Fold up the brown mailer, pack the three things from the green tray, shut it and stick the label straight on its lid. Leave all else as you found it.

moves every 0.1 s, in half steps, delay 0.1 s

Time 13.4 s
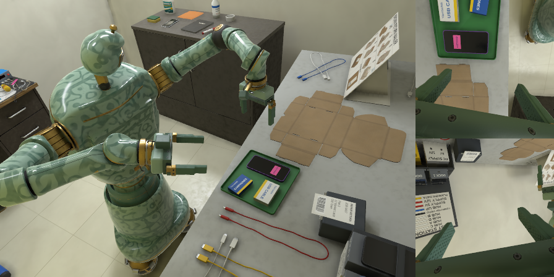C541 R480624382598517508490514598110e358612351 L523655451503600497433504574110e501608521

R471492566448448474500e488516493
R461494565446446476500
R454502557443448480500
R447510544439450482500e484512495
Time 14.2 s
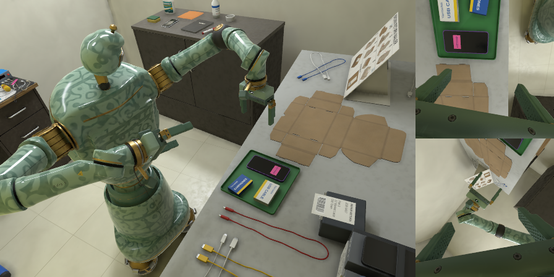C541 R463628403575524562450582528110e352616349 L523655451503600497433504574110e501608521

R452560468441474506500e490504499
R455558457443478508500e486502499
R460556447447482512500e492502499
R462548441451488515500e492502499
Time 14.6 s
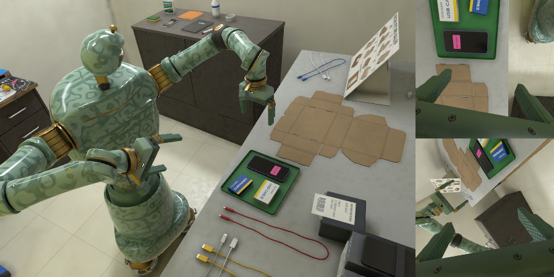C541 R453641396561553559446582481110e349617348 L523656451503600497433504574110e501608521

R464544439457492515500e488502499
R468534438461494513500e492502499
R470528440463498513500e494502500
R472522442467500514500e494502500
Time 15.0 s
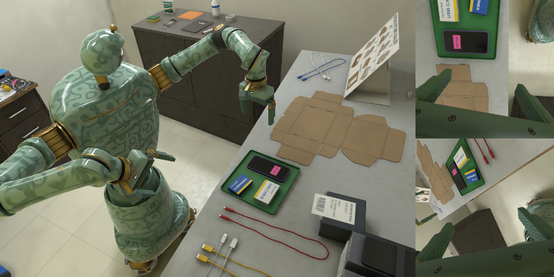C541 R446650384550575542441566453110e347618348 L523655451503600497433504574110e501608521

R476516448473500512500e494496502
R479512456477502510500e494500500
R481508465481502509500
R484506473487502507500
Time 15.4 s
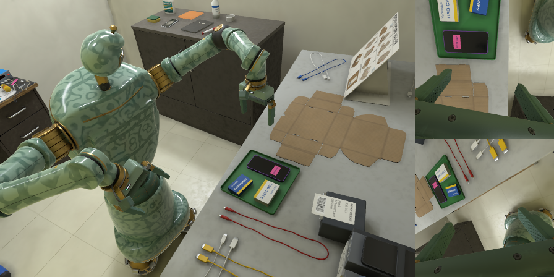C541 R440654372543586525436549441110e346618348 L523655451503600497433504574110e501608521

R489504481492502505500
R495500490494502504500
hold
hold
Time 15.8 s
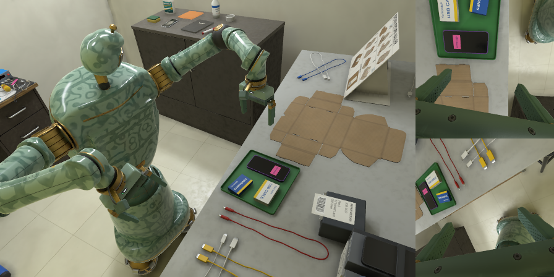C541 R438655368540590518433542439110e345617349 L523656451503600497433504574110e501608521

R500500500
hold
hold
B501504501
